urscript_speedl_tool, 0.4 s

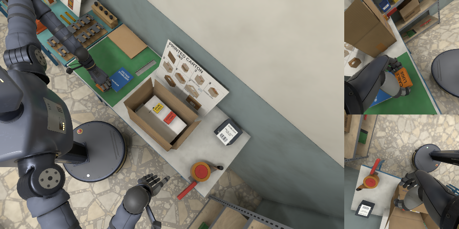R 63 797 -48, 70 57 43, -49 82 -30, 42, tips 15 18 124, 21 75 125, 4 75 125, -12 76 122, -28 78 109. L -294 1074 474, -3 100 -6, -76 2 65, 55, tips 16 -11 124, 21 -81 125, 4 -80 125, -13 -80 121, -28 -77 110. Base. Camera 1969, 12 95 28, 99 -13 0

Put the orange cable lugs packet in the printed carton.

speedl(in_tool([0.000, 0.000, 0.000, 0.00, 0.00, 0.00]), a=5) # right
rq_move(143) # right
set_thumb([0.000, 0.000, 0.000]) # right
set_index([0.000, 0.000, 0.000]) # right
set_middle([0.000, 0.000, 0.000]) # right
set_ring([0.000, 0.000, 0.000]) # right
set_little([0.000, 0.000, 0.000]) # right
speedl(in_tool([-0.098, -0.114, -0.231, 0.00, 0.00, 0.00]), a=5) # left
rq_move(148) # left
set_thumb([0.000, 0.000, 0.000]) # left
set_index([0.000, 0.000, 0.000]) # left
set_middle([0.000, 0.000, 0.000]) # left
set_ring([0.000, 0.000, 0.000]) # left
set_little([0.000, 0.000, 0.000]) # left
set_base([0.000, 0.000, 0.000])
